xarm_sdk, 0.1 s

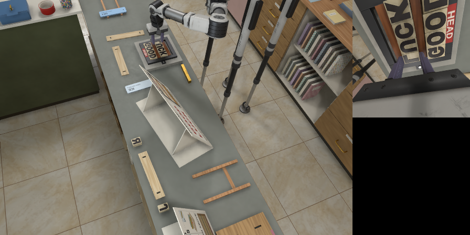R 593 -25 50, 0 0 -100, 100 -7 0, 41. Base. Camera 1071 1142 1212, -26 -47 -84, -91 42 4
arm.set_servo_cartesian([592.7, -25.3, 50.4, -179.8, -0.2, 86.0])
arm.set_gripper_position(319)
base.move(0.0, 0.0, 0.0)

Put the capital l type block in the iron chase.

arm.set_servo_cartesian([592.6, -25.4, 50.3, -179.7, -0.1, 86.0])
arm.set_gripper_position(435)
base.move(0.0, 0.1, 0.0)
